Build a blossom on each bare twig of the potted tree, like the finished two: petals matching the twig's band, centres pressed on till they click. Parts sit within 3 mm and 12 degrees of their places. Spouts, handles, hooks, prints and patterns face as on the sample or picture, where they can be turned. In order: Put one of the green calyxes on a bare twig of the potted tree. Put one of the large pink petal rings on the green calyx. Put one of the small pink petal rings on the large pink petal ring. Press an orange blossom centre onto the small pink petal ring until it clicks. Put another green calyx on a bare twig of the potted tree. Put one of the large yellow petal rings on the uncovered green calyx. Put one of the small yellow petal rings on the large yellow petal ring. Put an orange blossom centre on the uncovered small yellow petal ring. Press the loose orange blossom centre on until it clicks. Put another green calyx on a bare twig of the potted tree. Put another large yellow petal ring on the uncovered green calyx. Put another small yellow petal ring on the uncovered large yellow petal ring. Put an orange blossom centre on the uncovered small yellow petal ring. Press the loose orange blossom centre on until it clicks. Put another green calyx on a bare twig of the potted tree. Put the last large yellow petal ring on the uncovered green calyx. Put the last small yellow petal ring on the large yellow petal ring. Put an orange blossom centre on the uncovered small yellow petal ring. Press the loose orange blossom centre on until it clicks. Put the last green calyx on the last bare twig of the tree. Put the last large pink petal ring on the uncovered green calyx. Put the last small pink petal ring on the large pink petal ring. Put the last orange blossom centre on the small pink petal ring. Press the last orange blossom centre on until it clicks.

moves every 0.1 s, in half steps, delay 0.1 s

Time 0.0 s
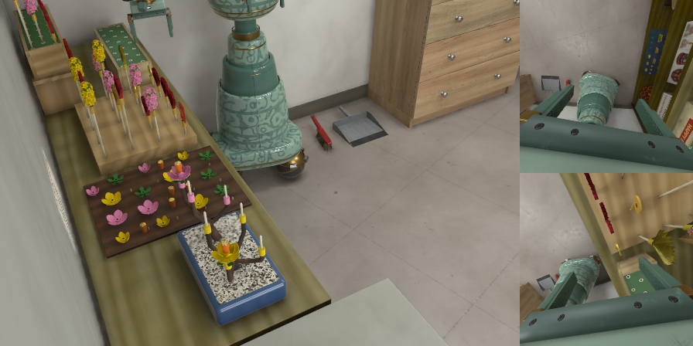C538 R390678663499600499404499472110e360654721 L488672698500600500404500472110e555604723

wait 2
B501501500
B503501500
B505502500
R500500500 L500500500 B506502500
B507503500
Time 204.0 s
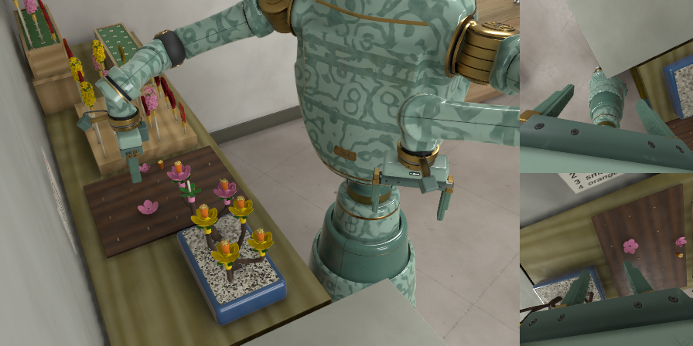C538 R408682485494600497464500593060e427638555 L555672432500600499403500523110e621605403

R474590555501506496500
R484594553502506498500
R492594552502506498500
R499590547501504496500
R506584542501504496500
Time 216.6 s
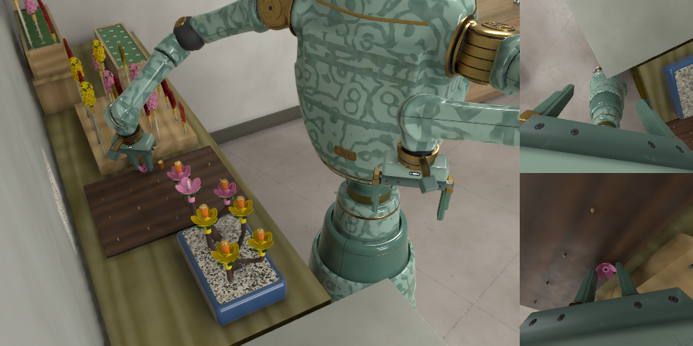C538 R393728549504598517402500521033e437641585 L555672432500600499403500523110e621605403

R504444497500502500500
R511418480500504500500
R520408460500506500500
R528406445500506500500
R535414438500508498500
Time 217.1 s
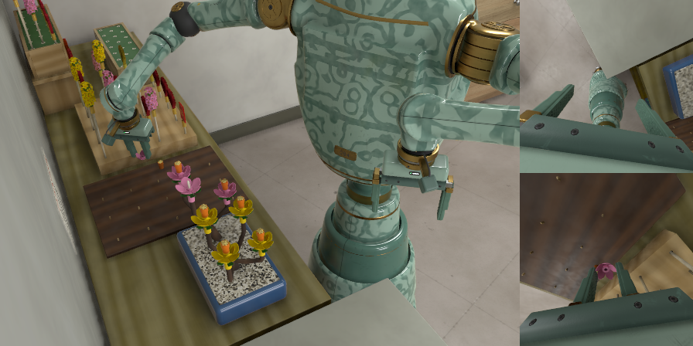C538 R396711543503598517403499523033e435632588 L555672432500600499403500523110e621605403

R538420431500508498500
R539422425500506498500
R541424423500506498500
R542426421500506500500
R542430419500506500500
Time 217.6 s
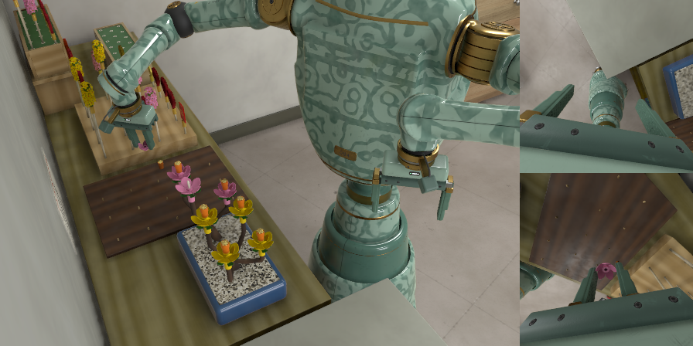C538 R406690525505599516404500530033e432630583 L555672432500600499403500523110e620605403

R542434419502506498500
R544434418502506498500
R546436416500508500500
R546438416500508500500
R546440416500506500500e480460420
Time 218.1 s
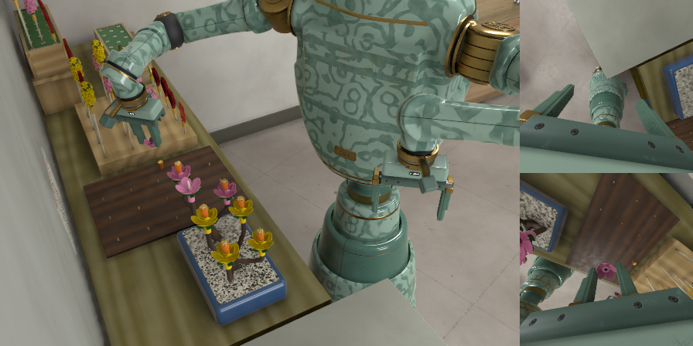C538 R417674504506599516406500535033e427631567 L555672432500600499403501523110e620605403

R546444416500506500500e483452418
R547446412500508500500e489448415
R549450410500508498500e496454410
R549454410498506500500e502452411
R550462407498506500500e510456409
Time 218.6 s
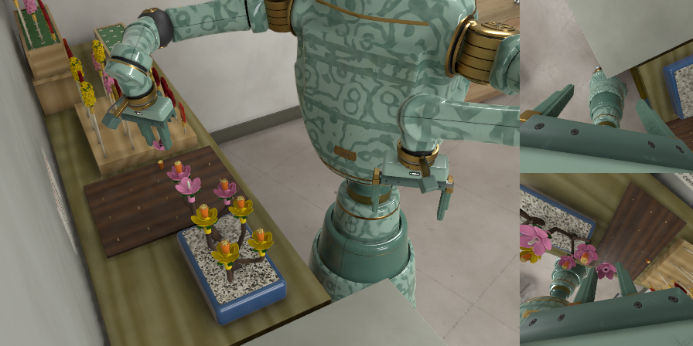C538 R429660481507598517409500541033e423619545 L555672432500600499403501523110e620605403

R550470407498506500500
R549486411500506500500
R544502418500506500500
R535518436
R524526458498504498500
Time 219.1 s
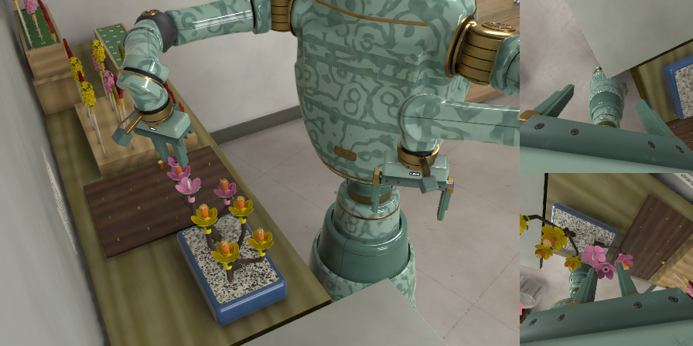C538 R442656458507598517411499546033e429612522 L555672432500600499403500523110e620605403

R511522482
hold
hold
hold
hold
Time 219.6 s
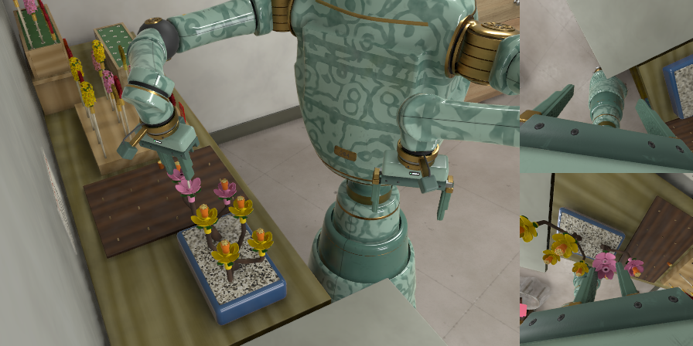C538 R444659454508598516412500547033e431614517 L555672432500600499403500523110e621605403

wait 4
R507504509
R512508514
R512508512
R507506507
R503506504
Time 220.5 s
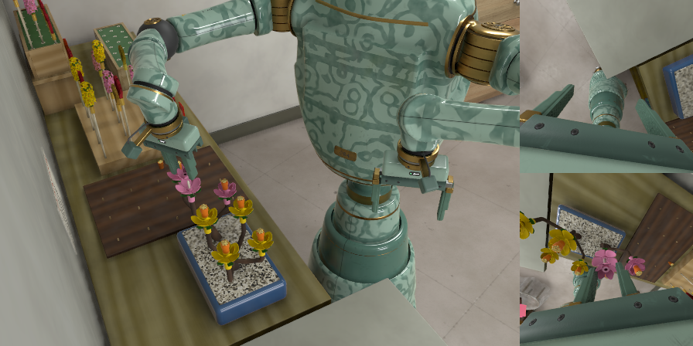C538 R445661456508598515412500547033e430615518 L555672432500600499403500523110e621605403

R502508502
R500510502e502516498
R500512500
R500518500
R502522500
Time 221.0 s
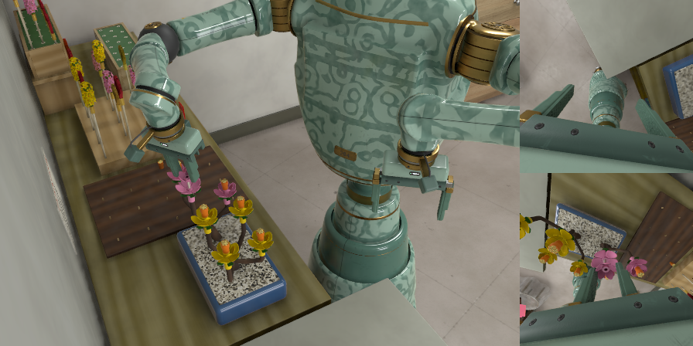C538 R446663457509598516412500547033e430618519 L555672432500600499403500523110e621605403

R500520502
R500514502500500500509
hold
hold
hold
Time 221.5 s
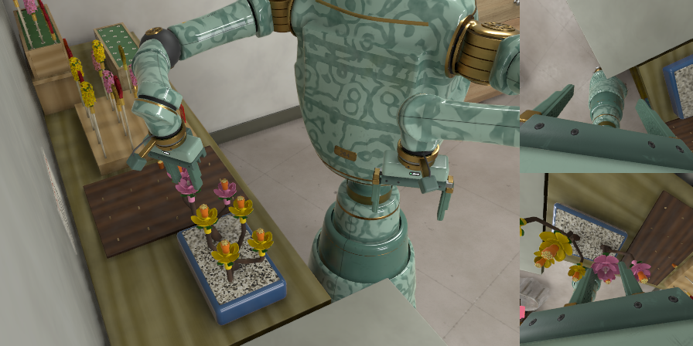C538 R446667457509598516412500547042e430621519 L555672432500600499403500523110e621605403

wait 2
R499474504498502502500
R496450513498506502500
R482444543498514502500
R469460576498518500484
R460482595496522501500
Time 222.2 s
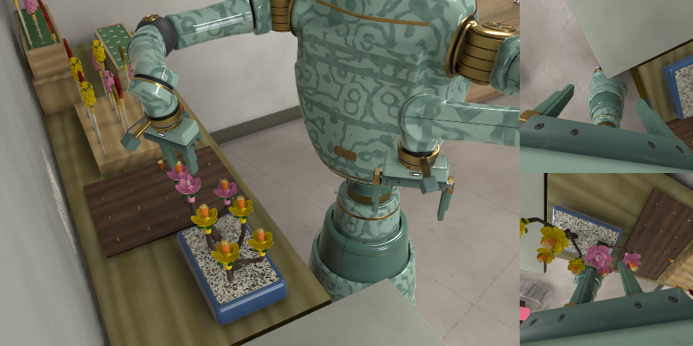C538 R443659462508599514415499553042e428615523 L555672431500600500403500523110e621605403

R459500601496522503500e477506611
R459516601498522502500
R459524599498520502500
R459530599498520502500
R461534599498522502500
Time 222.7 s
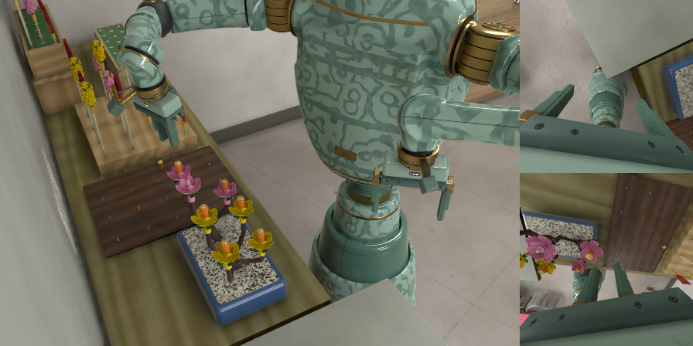C538 R433661487508599509426500568026e423616551 L555672432500600500403500523110e621605403

R462540597498522502500
R462542593498520502500
R461548591498520502500
R461552589498522502500
R465554586499522504500
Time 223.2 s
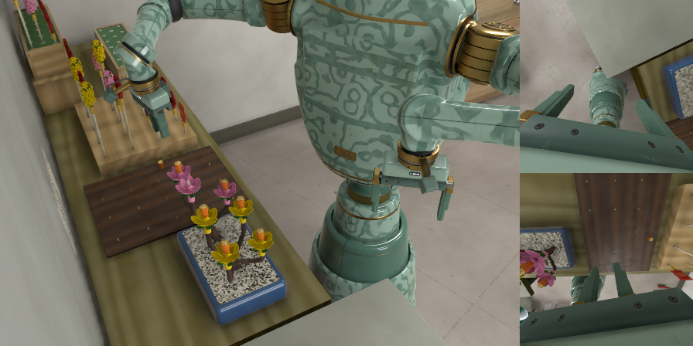C538 R422672512507600505441500580026e428617578 L555672432500600500403500523110e621605403

R464558584499522504500
R466564582497520505500
R468568580497520505500
R467572576499522504500
R469576572499522504500
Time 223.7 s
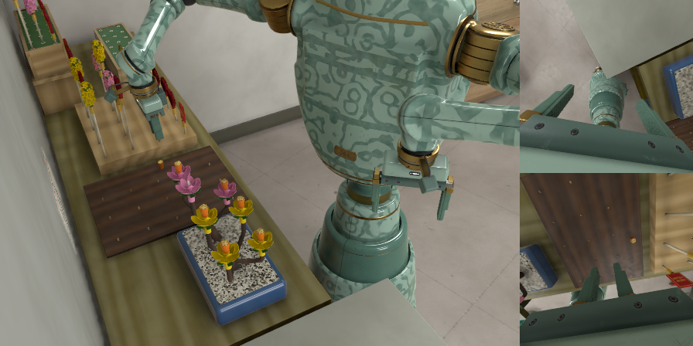C538 R413689534504600502457500590026e436613595 L555672432500600499403500523110e621605403

R474582565499520504500
R477586560499520504500
R480586552499520504500
R482582541499518504500
R488568526499514504500
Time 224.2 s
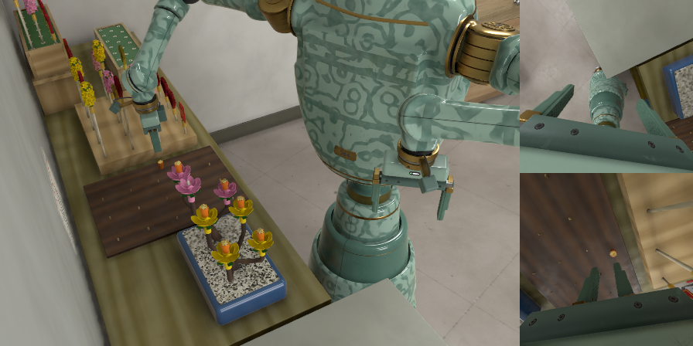C538 R406711549502600500474500597026e438613598 L555672432500600499403500523110e621605403

R495550517501512504500
R497528509
hold
hold
hold
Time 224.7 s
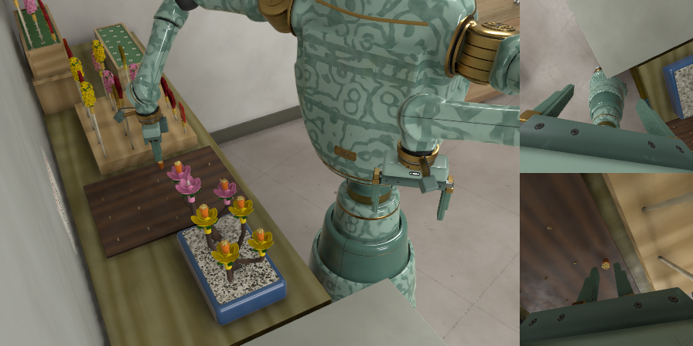C538 R405720552500600500481500598026e436617595 L555672432500600499403500523110e621605403

hold
hold
R502498498
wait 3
R500518500
R500534502
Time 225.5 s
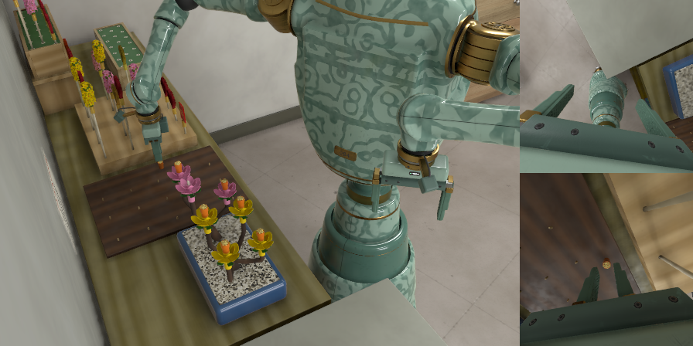C538 R405720552500600500481500598026e436617595 L555672432500600499403500523110e621605403

R502538502
R500530502
R502518500
hold
hold
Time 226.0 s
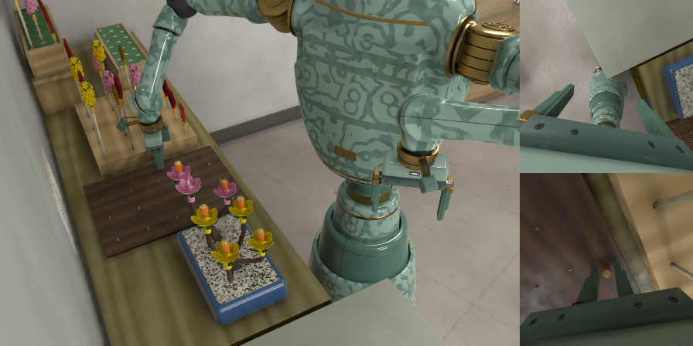C538 R405728552500600500481500598026e435621592 L555672432500600499403500523110e621605403

R500498500500500500474
hold
hold
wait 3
R500472500
R502444498
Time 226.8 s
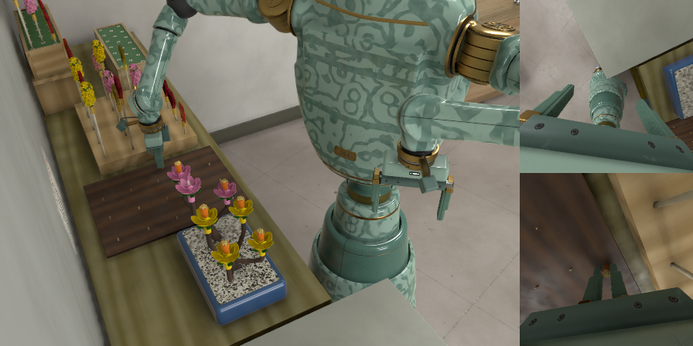C538 R405728552500600500481500598014e435621592 L555672432500600499403500523110e621605403

R509420480498498500500
R516410461498496500500
R522408446500494500500
R527412437502494498500
R530418431502494498500
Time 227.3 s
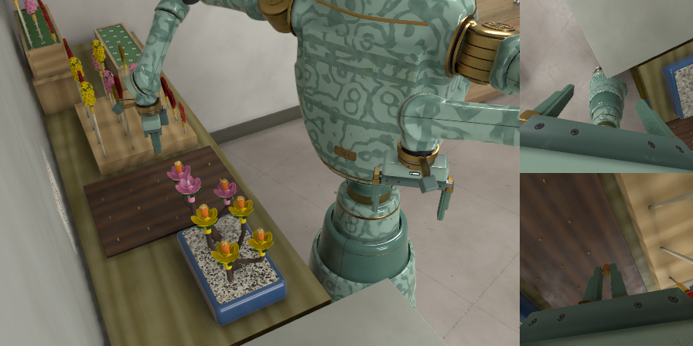C538 R408708545499600500478500598014e438613597 L555672432500600499403500523110e621605403

R531422426500494498500
R533426422
R534428420500496500500
R534430418500494500500
R534432418500494500500
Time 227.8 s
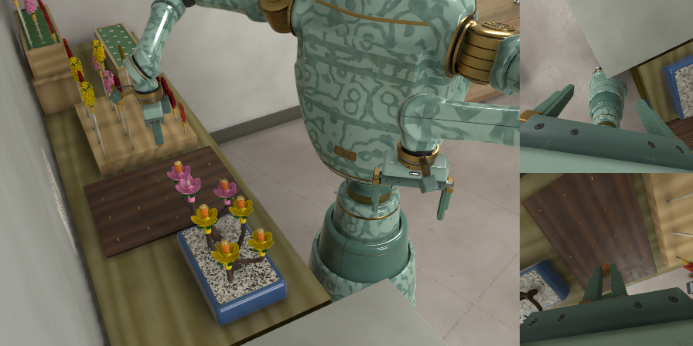C538 R416688526499600500474500597014e435614593 L555672432500600499403500523110e620605403

R534434416500494498500e468514438
R536436416e467504428
R536438416500496500500e469502418
R537440413500494500500
R537444413500494500500
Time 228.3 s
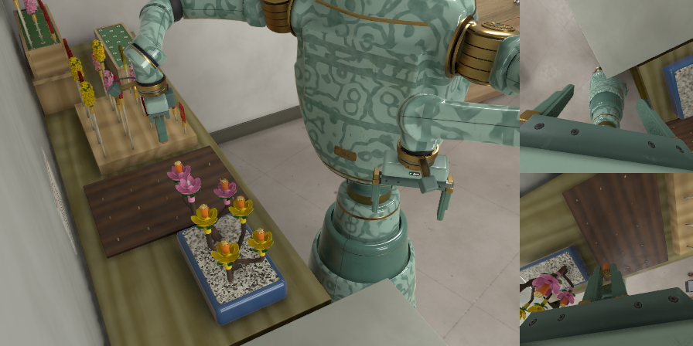C538 R425671504500600500470500595014e427617577 L555672432500600499403501523110e620605403

R539446411500494500500
R539450409
R540454407500496500500
R540462407500494500500
R542468404498494500500
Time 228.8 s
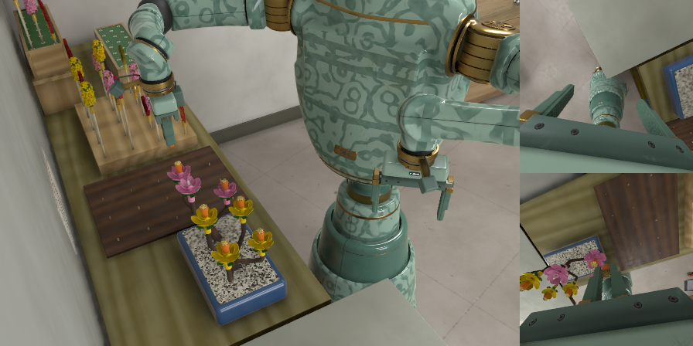C538 R435658481500600500465499594014e423614551 L555672432500600499403501523110e620604403

R540484407498496500500
R538500415498496500500
R526518435
R518526459498496498500
R509520480
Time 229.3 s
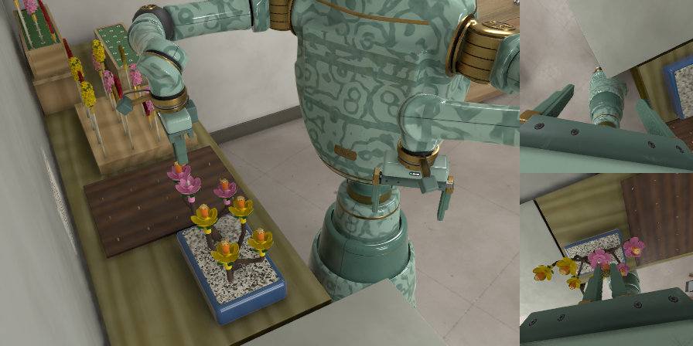C538 R444655459500600501462499592014e427612527 L555672432500600499403500523110e620604403

hold
R500502502
hold
hold
hold
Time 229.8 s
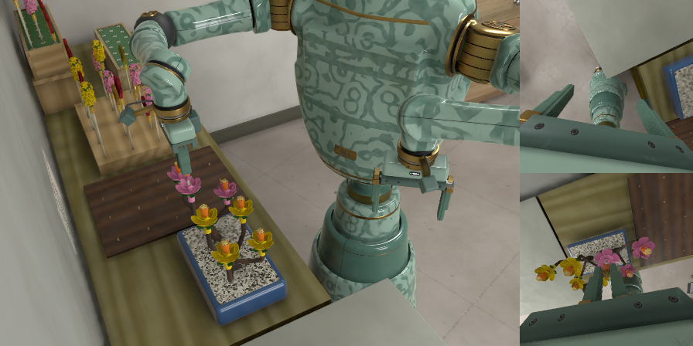C538 R445658456500600500460501592014e427614525 L555672432500600499403500523110e620604403

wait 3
R502508502
R505516503
R504518501
R502516502
R502514500
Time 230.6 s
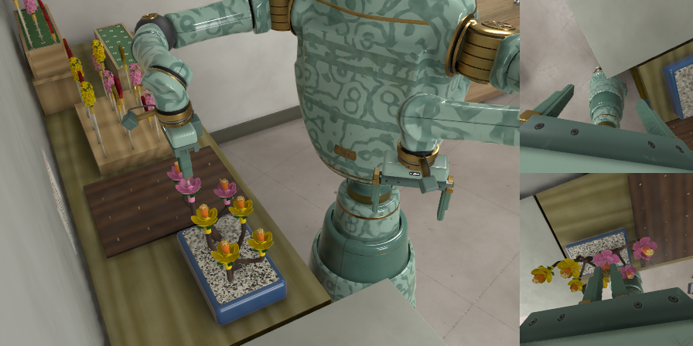C538 R446661456500600500460500592014e427615526 L555672432500600499403500523110e621604403

R500512500
R500512500e500514500
R500512502500500500512e500516500
R500508502
hold
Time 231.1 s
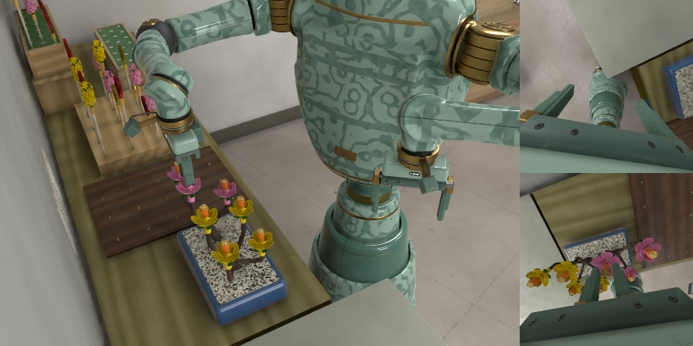C538 R446664456500600500460500592027e427619526 L555672432500600500403500523110e621605403

hold
R502496500
R500484500
R500472500
R500476502
hold
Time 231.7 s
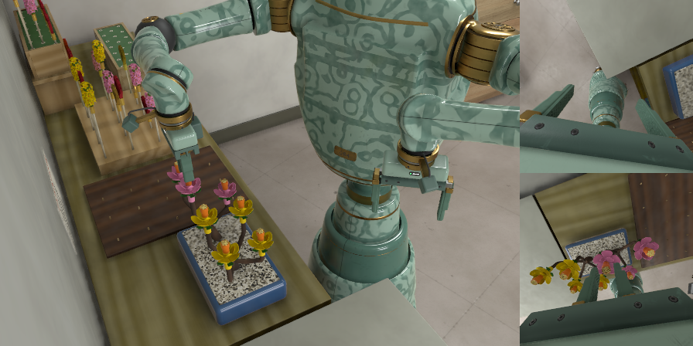C538 R446661456500600500461500592026e427617525 L555672432500600499403500523110e621605403

hold
R500500500500500500473
hold
hold
hold
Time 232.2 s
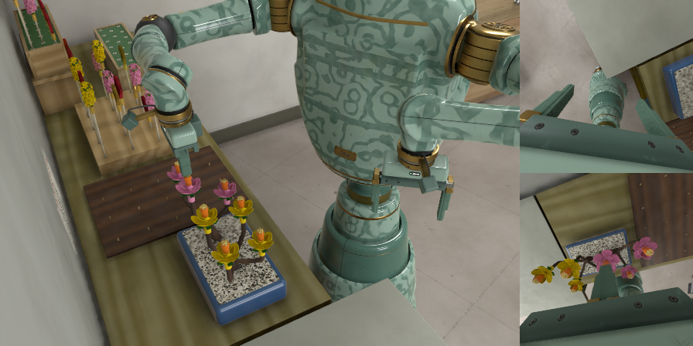C538 R446660456500600500461500592000e427616525 L555672432500600499403500523110e621605403

R502500502
R502506502
R500512502
R500518500
R500520500
R500522500
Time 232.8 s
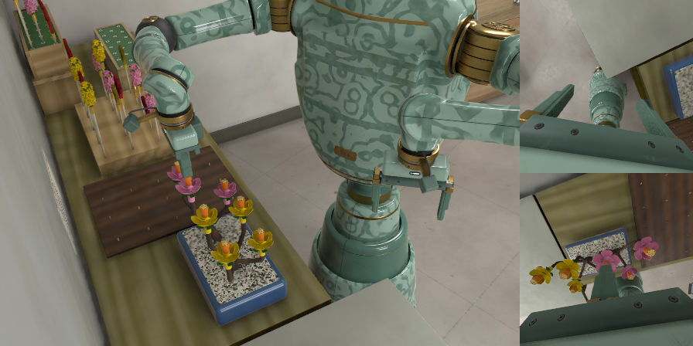C538 R446662456500600499461501592000e427617526 L555671432500600499403500523110e621605403

hold
hold
R500528500
R500532500
R500534500
R500532500
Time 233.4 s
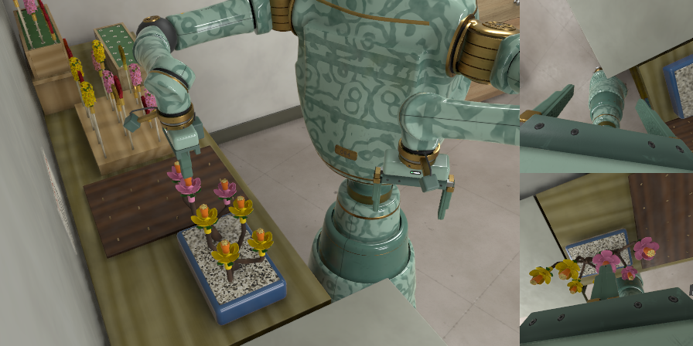C538 R446662457499600499461501592000e427617526 L556671432500600499403500523110e620605403

R500524500
R500512500
R500500500
R500490500502500500527
R500488500
R502490500
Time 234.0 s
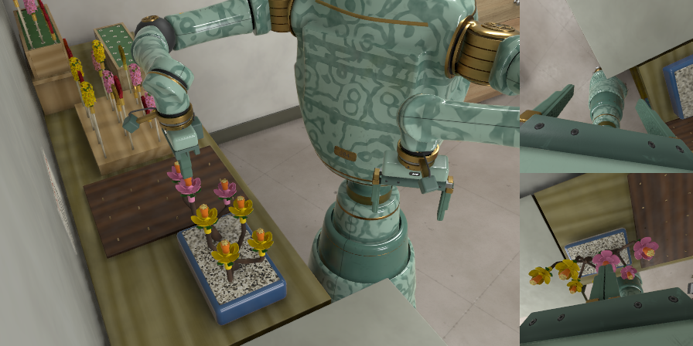C538 R446662456500600500460500592015e427616525 L555672432500600500403500523110e621605403

hold
R500502500
R500516500
R500528502
R500524502
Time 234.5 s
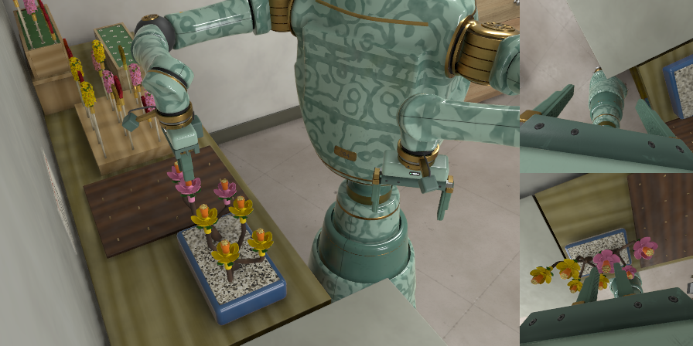C538 R446662456500600500460500592027e427616525 L555672432500600499403500523110e621605403

hold
hold
R500500500498500500473
hold
hold
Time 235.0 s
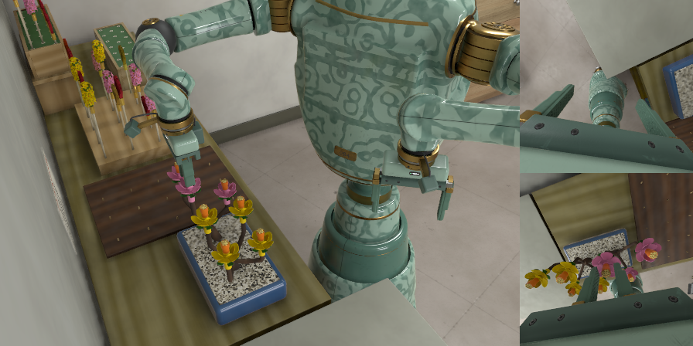C538 R446665456500600500460500592019e427618526 L555672432500600499403500523110e621605403

hold
R500498502
R500496502
R500494502
R500492502
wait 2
R500492502500500500512
hold
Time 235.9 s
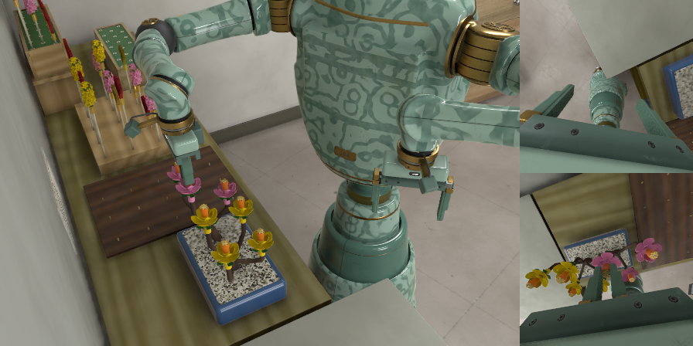C538 R446665456500600500460500592014e427618526 L555672432500600500403500523110e621605403

hold
hold
hold
hold
hold
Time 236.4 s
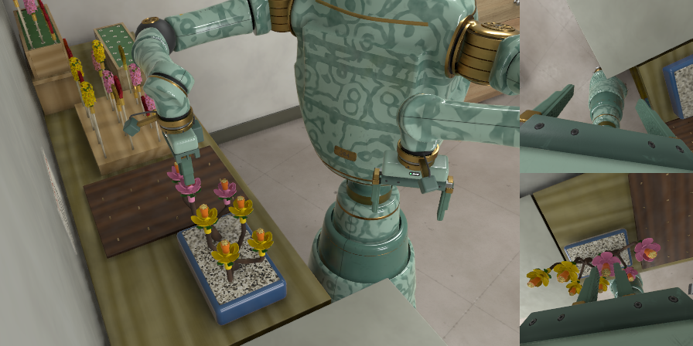C538 R446664456500600500460500592026e427618526 L555672432500600499403500523110e621605403

R502476500
R502450500500500500540e500474498
R509424505500500500540e500456498
R520414513500500500540e500444500
R540418524500500500540e501436506
R556432534502500500529e502444510
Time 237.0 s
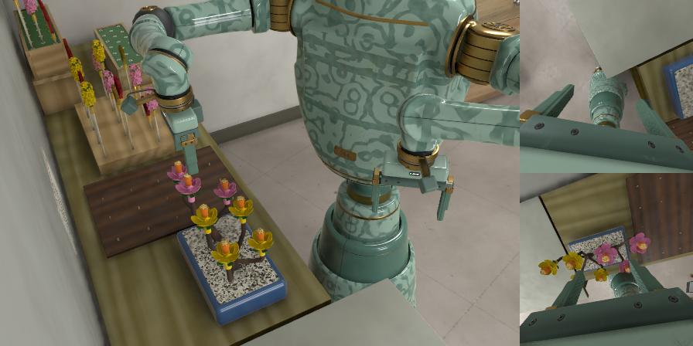C538 R448650457500600499460501592081e427609525 L555672432500600499403500523110e621605403

R560452537e503454508
R556470536e501472508
R536486523e501482506
Re500494502
hold
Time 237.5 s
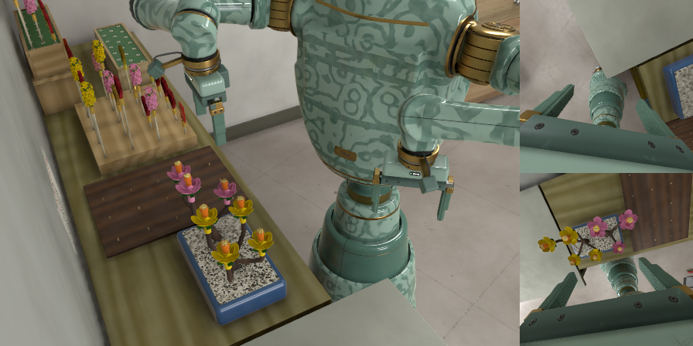C538 R461639465500600500460500592110e428599527 L555672432500600499403500523110e621605403

R500500500
hold
hold
hold
hold
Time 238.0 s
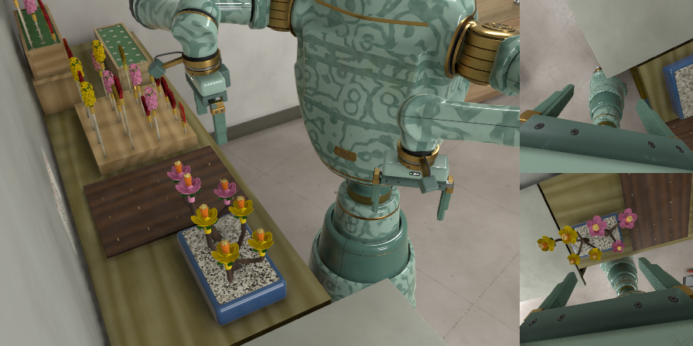C538 R461639465500600500460500592110e428599527 L555672432500600499403500523110e621605403

hold
hold
hold
hold
hold
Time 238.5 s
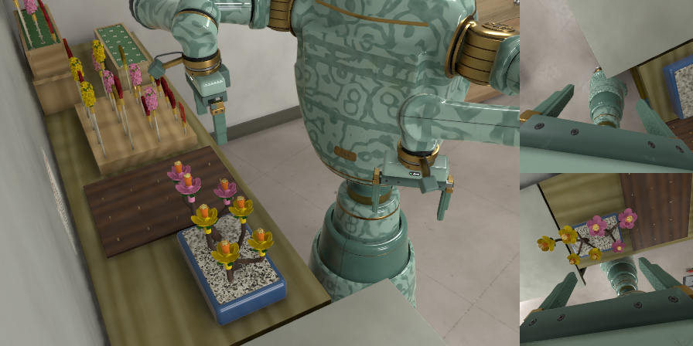C538 R461639465500600500460500592110e428599527 L555672432500600499403500523110e621605403

done
